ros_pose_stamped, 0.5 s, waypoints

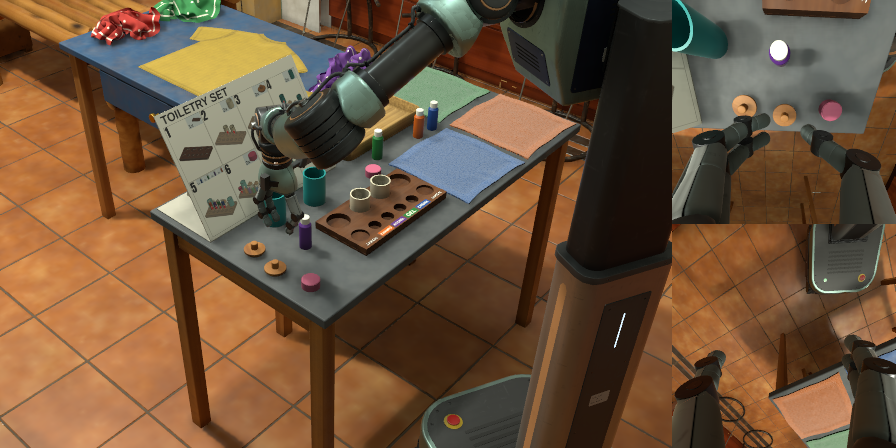R 293 -398 205, 0 0 -100, 0 100 0, 126, tips 0 -75 146, 12 74 147, -12 74 147. L 306 504 119, 0 0 -100, -90 -43 0, 33, tips 0 27 145, 12 -23 146, -12 -23 146. Base. Camera -974 910 1117, 74 -31 -60, -38 -93 1
right_pose: {position: {x: 0.2933, y: -0.3981, z: 0.2049}, orientation: {x: 0.000, y: -1.000, z: -0.001, w: 0.001}}
right_gripper: {position: 0.1261}
right_thumb: {thumb_x: 0.0000, thumb_y: -0.0749, thumb_z: 0.1456}
right_index: {index_x: 0.0115, index_y: 0.0736, index_z: 0.1467}
right_middle: {middle_x: -0.0115, middle_y: 0.0736, middle_z: 0.1467}
left_pose: {position: {x: 0.3059, y: 0.5040, z: 0.1188}, orientation: {x: -0.845, y: 0.535, z: -0.001, w: 0.000}}
left_gripper: {position: 0.0330}
left_thumb: {thumb_x: 0.0000, thumb_y: 0.0272, thumb_z: 0.1454}
left_index: {index_x: 0.0115, index_y: -0.0230, index_z: 0.1462}
left_middle: {middle_x: -0.0115, middle_y: -0.0230, middle_z: 0.1464}
base: {forward: 0.0000, left: 0.0000, turn_left: 0.000}

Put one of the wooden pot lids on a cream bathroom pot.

right_pose: {position: {x: 0.2933, y: -0.3984, z: 0.2048}, orientation: {x: 0.000, y: -1.000, z: 0.000, w: 0.001}}
left_pose: {position: {x: 0.2951, y: 0.5234, z: 0.0796}, orientation: {x: -0.845, y: 0.535, z: -0.001, w: -0.001}}
left_gripper: {position: 0.0310}
left_thumb: {thumb_x: 0.0000, thumb_y: 0.0248, thumb_z: 0.1458}
left_index: {index_x: 0.0115, index_y: -0.0238, index_z: 0.1469}
left_middle: {middle_x: -0.0115, middle_y: -0.0237, middle_z: 0.1470}
